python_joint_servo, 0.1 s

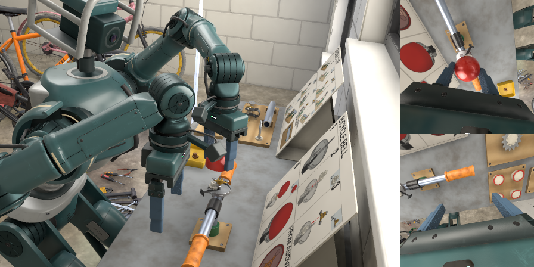R joints 144 71 -112 106 -65 113 -143, 355 -369 183, 0 0 -100, 0 -100 0, 110. L joints 137 -16 -117 61 -31 84 116, 404 -139 166, 1 0 -100, -80 59 -1, 55. Torso joints 251. Base. Camera 537 -1032 656, -18 88 -43, 97 23 6
right.servo_j([2.511, 1.247, -1.961, 1.852, -1.140, 1.974, -2.502])
right.gripper.move(0.110)
left.servo_j([2.395, -0.286, -2.040, 1.068, -0.549, 1.470, 2.031])
left.gripper.move(0.055)
torso.move(0.251)
base.move(0.000, 0.000, 0.000)

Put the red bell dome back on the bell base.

left.servo_j([2.364, -0.293, -2.033, 1.049, -0.571, 1.472, 2.240])
left.gripper.move(0.045)
